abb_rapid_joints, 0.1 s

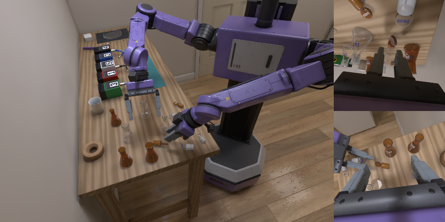R joints 154 69 28 111 100 51 -22, 558 -291 150, 52 38 -76, 59 -81 0, 92. L joints 112 -5 57 71 -30 -33 -16, 544 -202 64, 17 -62 -76, 96 26 0, 26. Torso joints 630. Camera 958 33 647, -63 -36 -69, -45 89 -6
T_ROB_R: MoveAbsJ [153.7,68.7,28.1,111.2,100.0,50.6,-22.1], vmax, fine, tool0;
T_ROB_R: g_MoveTo 91.7;
T_ROB_L: MoveAbsJ [111.9,-5.1,56.9,71.0,-30.2,-33.4,-15.5], vmax, fine, tool0;
T_ROB_L: g_MoveTo 25.8;
Set_torso [630.0];

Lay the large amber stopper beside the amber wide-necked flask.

T_ROB_R: MoveAbsJ [153.7,68.7,28.0,111.2,99.9,50.7,-22.0], vmax, fine, tool0;
T_ROB_L: MoveAbsJ [118.7,1.9,59.7,78.4,-28.8,-37.8,-13.2], vmax, fine, tool0;
T_ROB_L: g_MoveTo 65.8;
